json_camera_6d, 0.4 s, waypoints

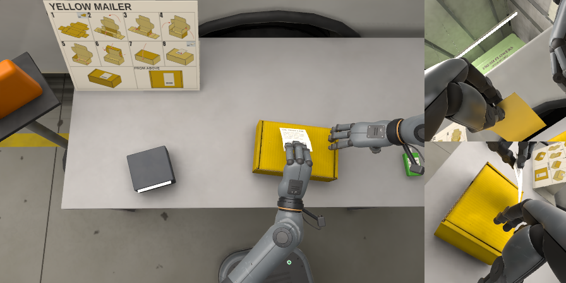R 401 15 906, 10 23 97, -97 -17 14, 96, tips 17 -13 122, 29 106 123, 6 107 125, -18 107 121. L 230 20 857, 9 -71 70, -7 70 72, 0, tips 17 -41 123, 24 -53 124, 6 -53 125, -13 -50 120. Base. Camera 1014, 1 -25 -97
{"right": {"position": [0.401, 0.015, 0.906], "rotation": [-0.200, 0.957, -0.211, -0.975, -0.172, 0.143], "gripper": 0.096, "thumb": [0.017, -0.013, 0.122], "index": [0.029, 0.106, 0.123], "middle": [0.006, 0.107, 0.125], "ring": [-0.018, 0.107, 0.121]}, "left": {"position": [0.230, 0.020, 0.857], "rotation": [0.994, 0.110, -0.014, -0.066, 0.695, 0.716], "gripper": 0.000, "thumb": [0.017, -0.041, 0.123], "index": [0.024, -0.053, 0.124], "middle": [0.006, -0.053, 0.125], "ring": [-0.013, -0.050, 0.120]}, "base": [0.000, 0.000, 0.000]}

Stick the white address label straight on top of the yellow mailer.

{"right": {"position": [0.401, 0.015, 0.906], "rotation": [-0.200, 0.957, -0.212, -0.975, -0.172, 0.142], "gripper": 0.096, "thumb": [0.017, -0.013, 0.122], "index": [0.029, 0.106, 0.124], "middle": [0.006, 0.107, 0.124], "ring": [-0.018, 0.107, 0.121]}, "left": {"position": [0.276, 0.011, 0.870], "rotation": [0.993, 0.113, -0.017, -0.067, 0.696, 0.715], "gripper": 0.000, "thumb": [0.018, -0.050, 0.120], "index": [0.024, -0.047, 0.121], "middle": [0.006, -0.049, 0.122], "ring": [-0.013, -0.050, 0.120]}, "base": [0.000, 0.000, 0.000]}
